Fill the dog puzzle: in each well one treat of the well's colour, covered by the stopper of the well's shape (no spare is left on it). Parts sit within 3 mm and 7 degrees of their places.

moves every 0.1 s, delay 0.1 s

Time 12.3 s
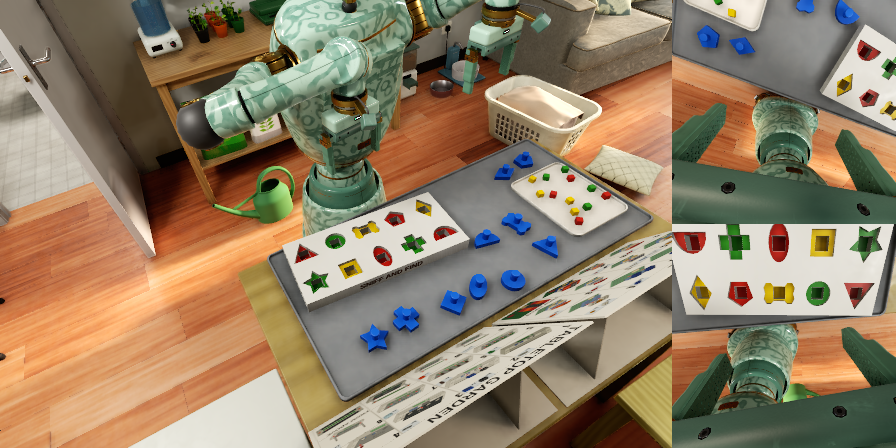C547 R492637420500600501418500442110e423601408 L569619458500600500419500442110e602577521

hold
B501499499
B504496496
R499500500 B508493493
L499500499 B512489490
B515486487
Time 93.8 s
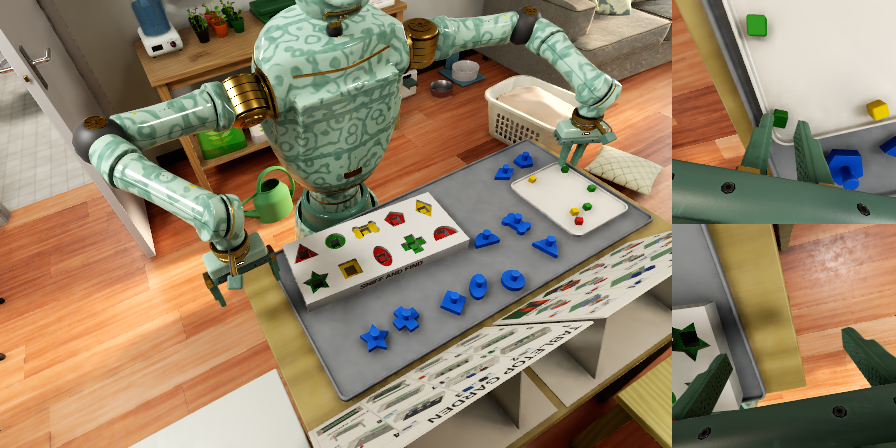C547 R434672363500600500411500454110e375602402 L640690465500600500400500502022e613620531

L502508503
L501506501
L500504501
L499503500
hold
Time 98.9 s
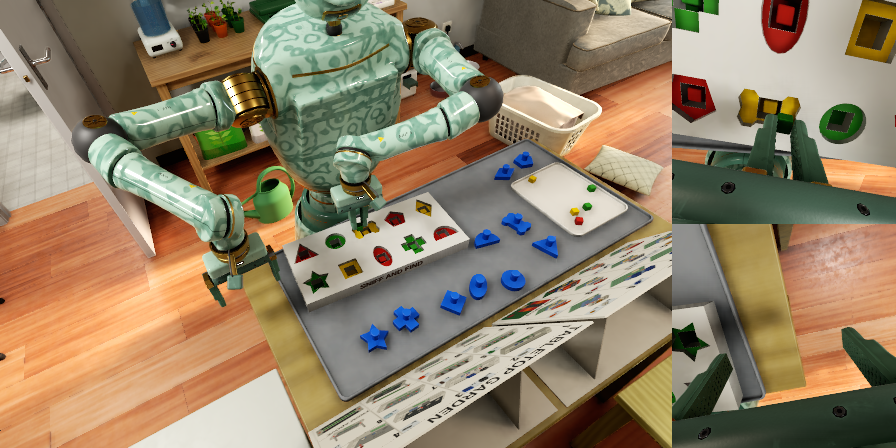C547 R434673363500600500411500454110e375601402 L490685413501600500406501466015e560617436

L469499488499498501500
L479499491499498501500
L488499494
L495499498
hold
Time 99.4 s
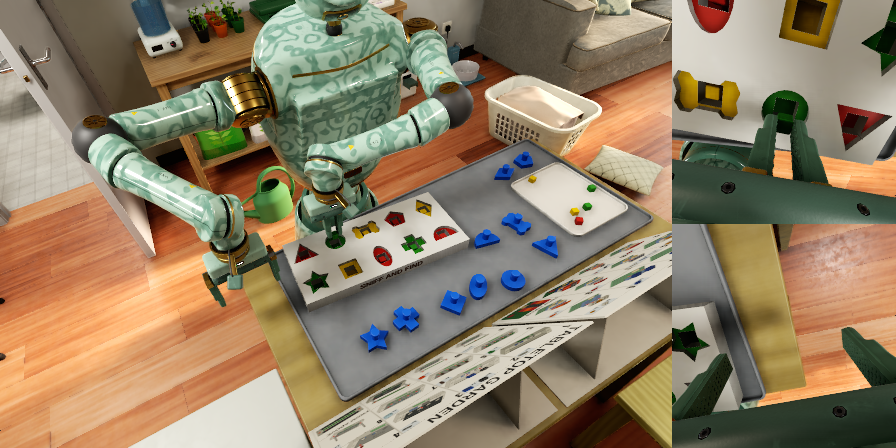C547 R434673363500600500411500454110e375602402 L477685409500600500407500462015e544617433

L500499500
hold
L500500500
L501504499
L502508498
L502509498500499499500
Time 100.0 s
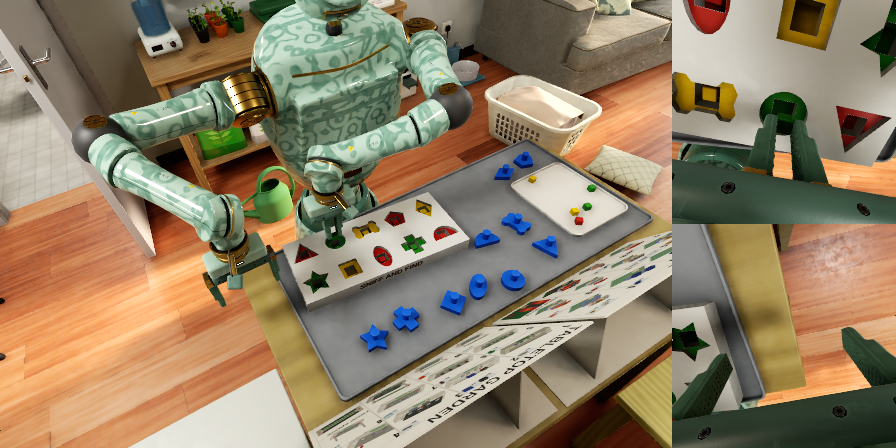C547 R434673363500600500411500454110e375602402 L477686408500600499407500462015e544619433

L501509500
L499509501500500500500
L499508500
L500507500
L500505501e501508500
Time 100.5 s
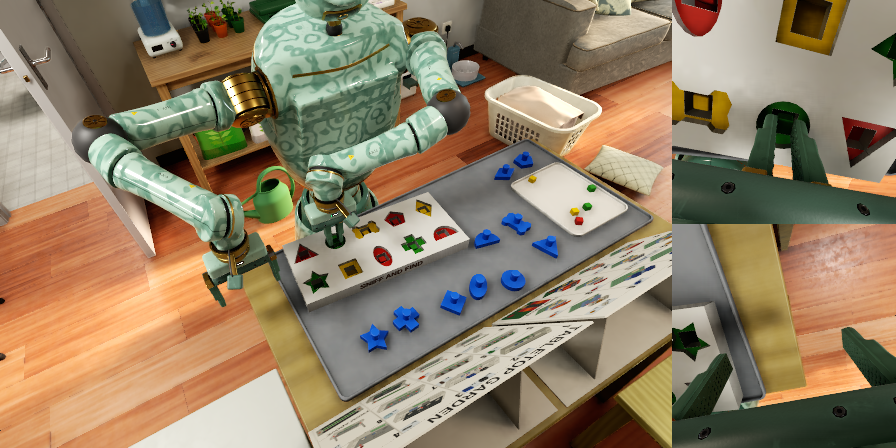C547 R434673363500600500411500454110e375602402 L477691408500600500408500462015e543622433

L500503501
L500501500500500500510
L500500500500500500503
hold
L500500501500500500497
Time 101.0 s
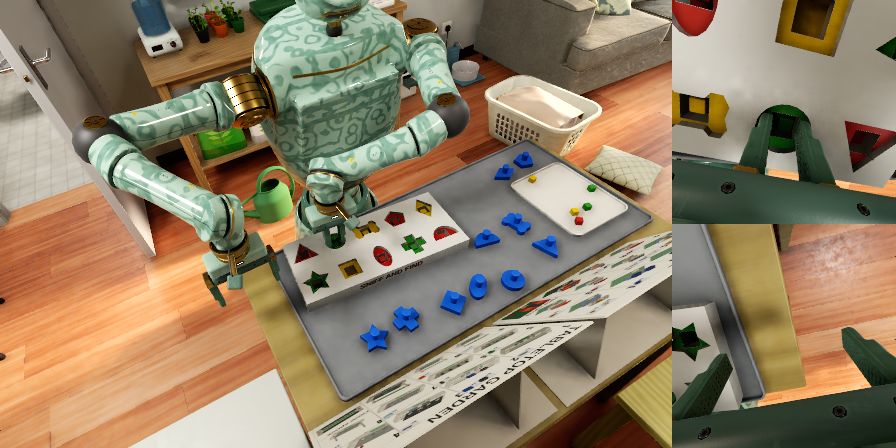C547 R434672363500600500411500454110e375602402 L477692408500600500408500462018e543624433

hold
L500499501500500500497
hold
hold
hold
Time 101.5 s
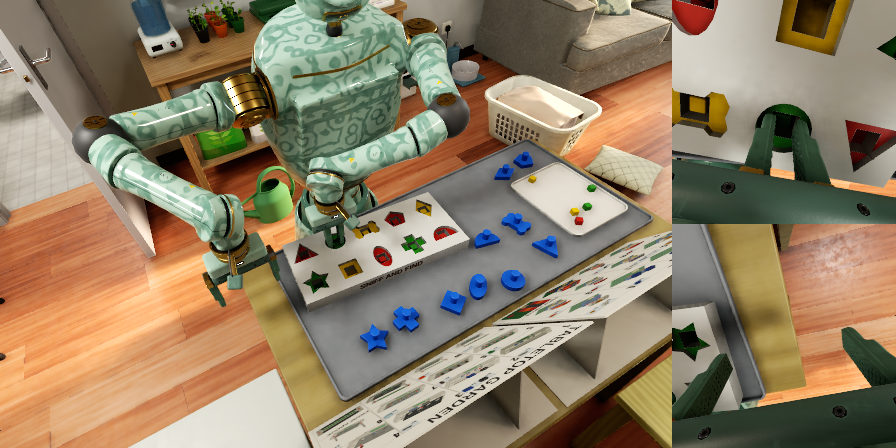C547 R434673363500600500411500454110e375602402 L477692408500600500408500462018e543623433

hold
L502491501
L505482503
L519483509500499500500
L534489517500498500500
L544493522500496500500
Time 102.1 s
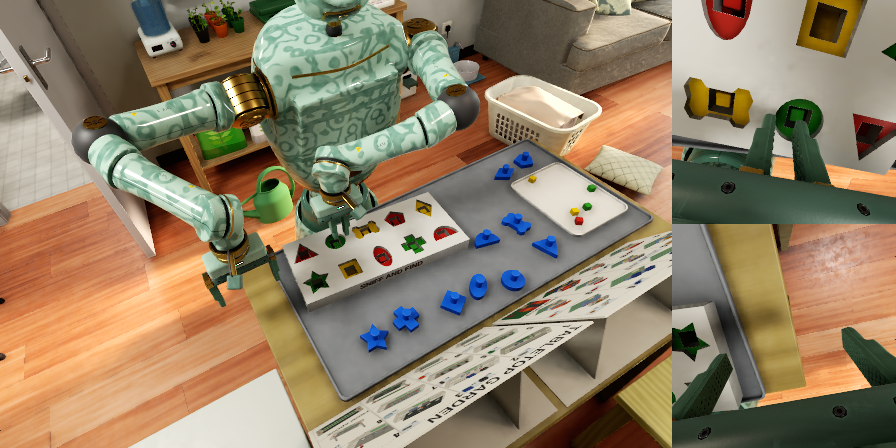C547 R434673363500600500411500454110e375602402 L483686410500600499408500461018e548619434

L546497524500495500512
L547499525501494500500e547495518
L547499524501494500500e546497521
L548499525501494500500e546496525
L548500525501494499500e544496529
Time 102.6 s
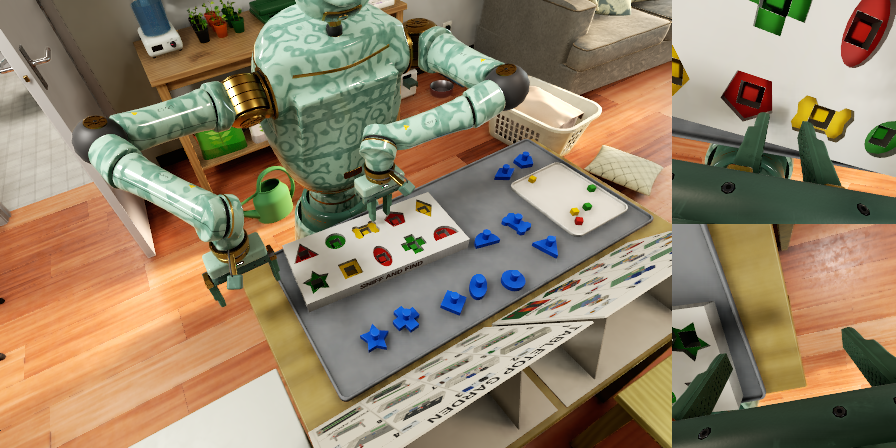C547 R434673363500600500411500454110e375602402 L509685423499600499412499452030e574615442

L548500524501494499500e542497533
L548500525501494500500e540499537
L548501525501494500500e540499542
L547501524501493499500e536500545
L547500524500494499500
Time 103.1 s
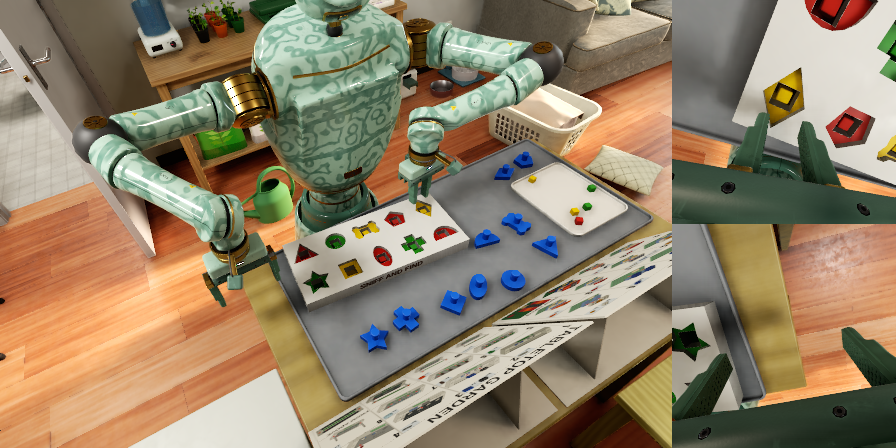C547 R434673363500600500411500454110e375602402 L538685437500600499420499441030e602614467

L547500524500494499500
L547500524501494500500
L548500524501494500500
L547501524500494499500
L547501524500494499500
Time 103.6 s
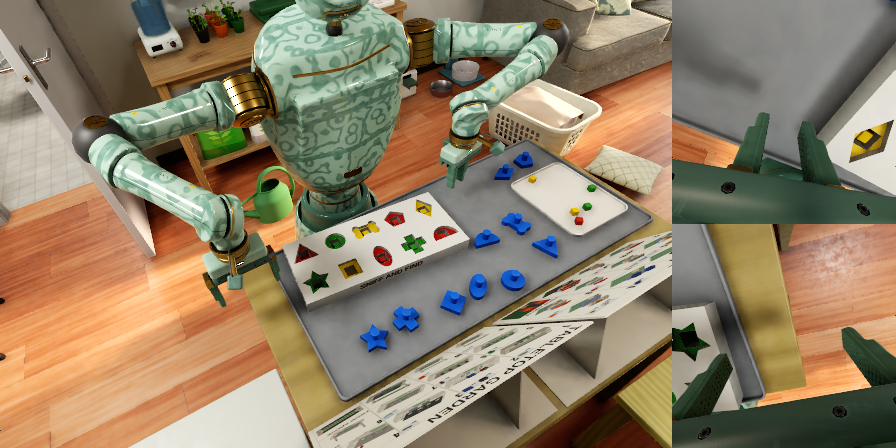C547 R434673363500600500411500454110e375602402 L561685449499600499426499433030e614614493

L548500524501494499500
L548500524501493499500
L547501523500494499500
L545501522500495499500
L540501519501495499500
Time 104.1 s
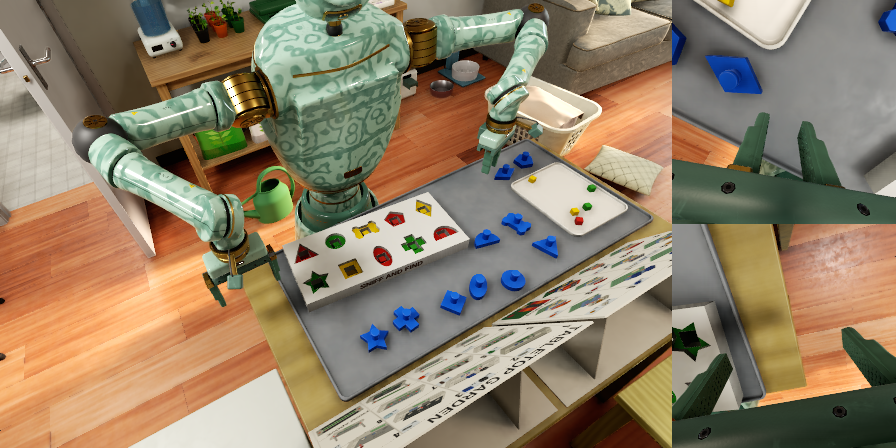C547 R434672363500600500411500454110e375602402 L587685461500600499434499425030e615617525

L530502515501496500500
L519504510500497500500
L509504505500498499500
L503502502
hold
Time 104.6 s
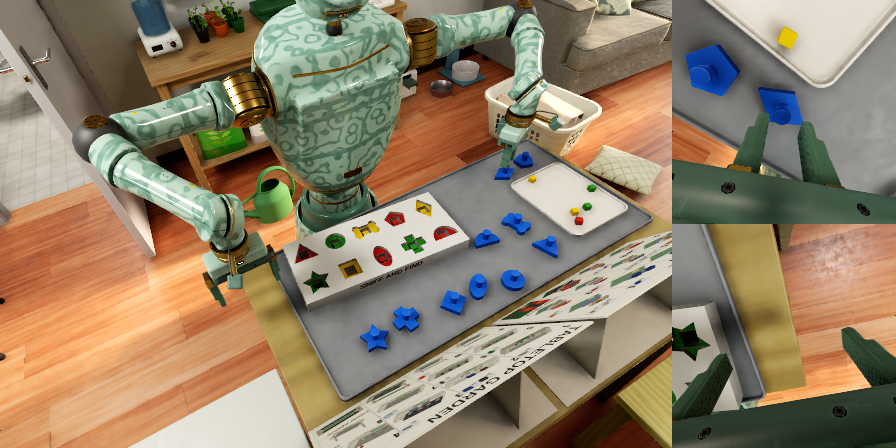C547 R434672363500600500411500454110e375602402 L599687467500600500439499421030e611618538

L500500500
hold
L500501500
L501505501
L502510501
L502516500
L500517500
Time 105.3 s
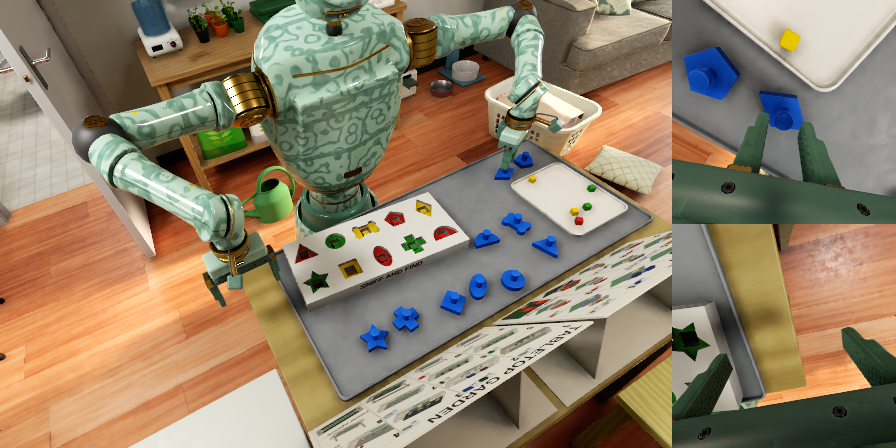C547 R434672363500600500411500454110e375602402 L600690467500600500439500421030e612619537

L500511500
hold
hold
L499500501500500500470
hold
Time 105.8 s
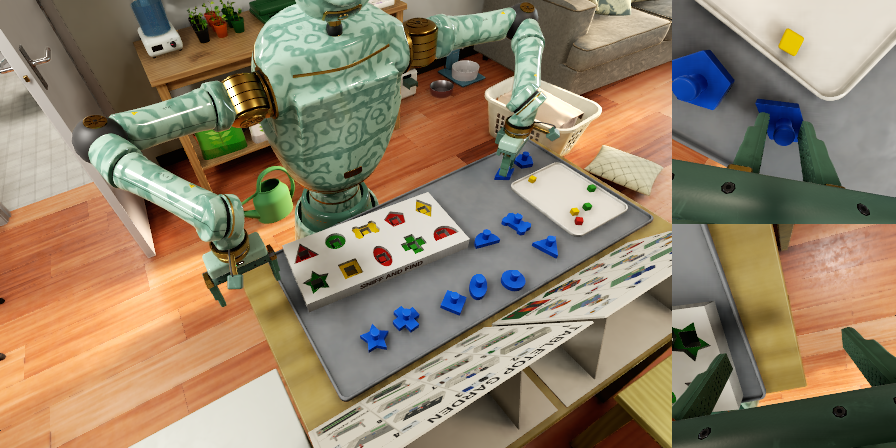C547 R434672363500600500411500454110e375602402 L600695467500600500439500421028e612619536

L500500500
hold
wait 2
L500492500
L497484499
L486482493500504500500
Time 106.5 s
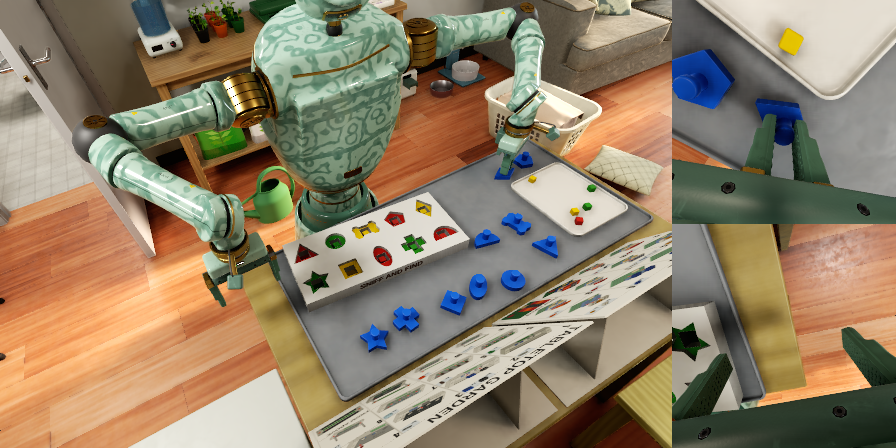C547 R434673363500600500411500454110e375602402 L600693467500600500439500421017e612619536

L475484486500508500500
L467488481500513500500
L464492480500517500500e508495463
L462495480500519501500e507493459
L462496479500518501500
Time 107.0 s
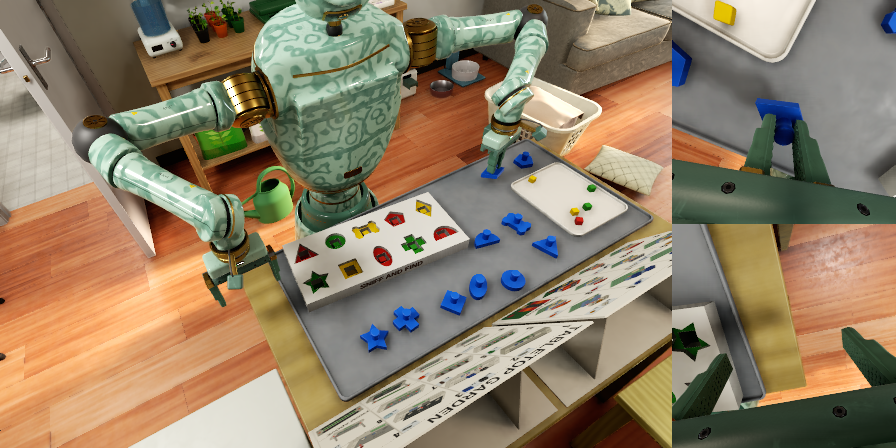C547 R434673363500600500411500454110e375602402 L586686459501600500424501434017e615617524

L461497479500518501500
L462498479499519501500
L462498479499519500500
L462498479500519500500
L462498479500518501500
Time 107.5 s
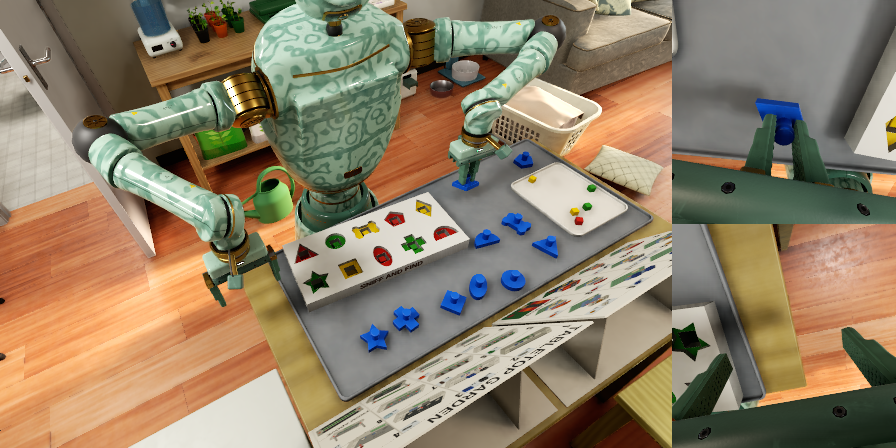C547 R434672363500600500411500454110e375602402 L564685447501600500406500466017e615615497

L462498479499518501500
L463498479499519501500
L464498480500519500500
L470499484500518500500
L477499487499518501500
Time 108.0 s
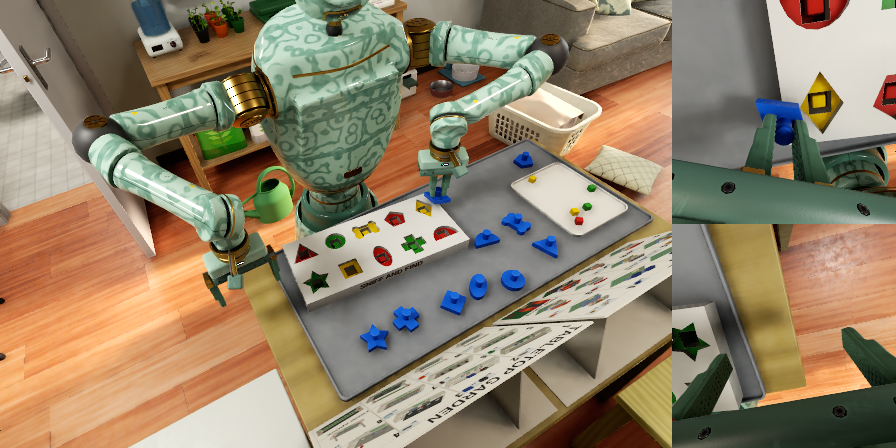C547 R434672363500600500411500454110e375602402 L543684435500600500400500501017e605615471

L485499491499519501500
L490499495499520500500
L495499498499523500500
L499499500500526500500
L501500501500524500500
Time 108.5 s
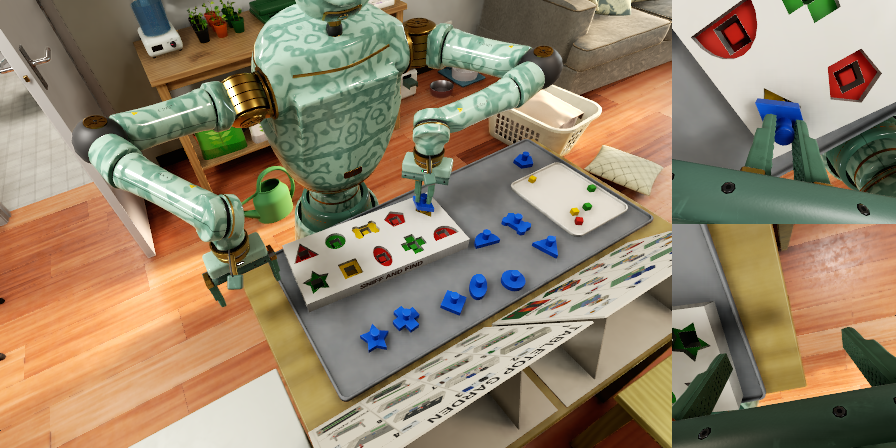C547 R434673363500600500411500454110e375602402 L535684431500600499408500540017e599617463

L500500500500519500500
L500499500500511500500
hold
hold
hold
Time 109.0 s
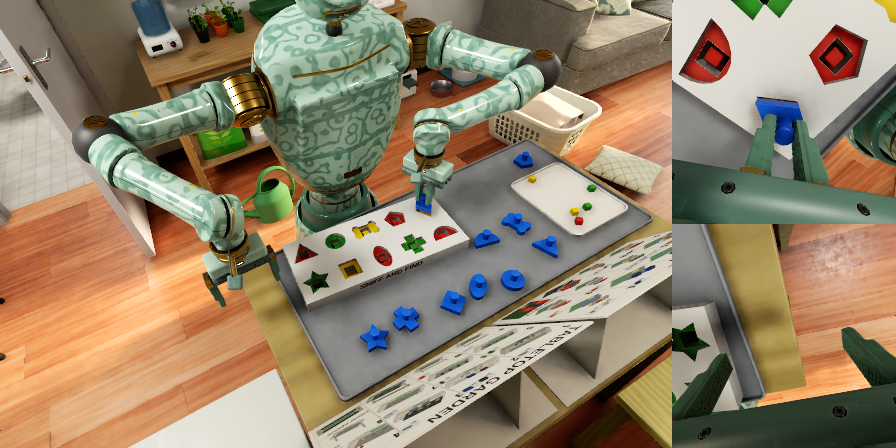C547 R434673363500600500411500454110e375602402 L535683431500600500424500564017e600619463

hold
L500500501
hold
L500500501
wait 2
L501501501500501500500
L501503502500501499500
L501505502
L500506501
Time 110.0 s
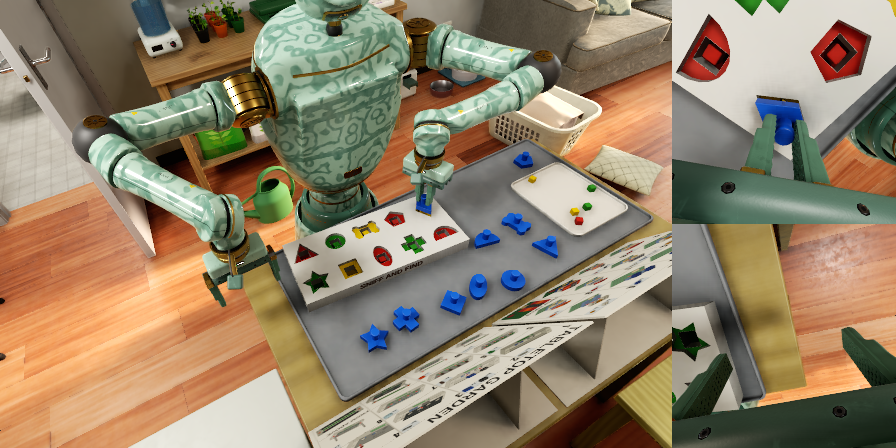C547 R434673363500600500411500454110e375602402 L536685432501600500424501565017e600619464

L500506500
L500505500
L500505501
L500504501
hold
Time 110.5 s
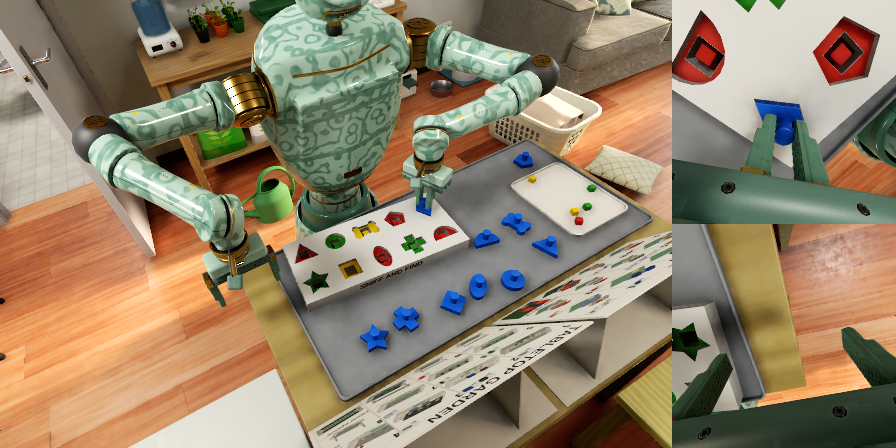C547 R434673363500600500411500454110e375602402 L536688432501600500424501565017e600622464

hold
L500500500500500500513
hold
hold
hold
L500498501
